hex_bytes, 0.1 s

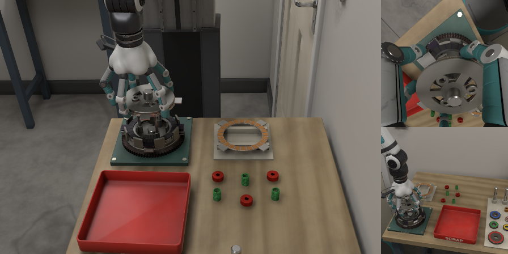R -150 586 906, 0 100 0, 100 0 -6, 135, tips 0 -57 147, 50 -18 146, 51 68 147, -50 68 147, -49 -18 147. Base. Camera 1562, -3 59 80, 100 5 0

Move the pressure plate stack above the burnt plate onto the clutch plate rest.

8038637FC8008008003CA8008008008008008007F480D80B800800800800800800800800800
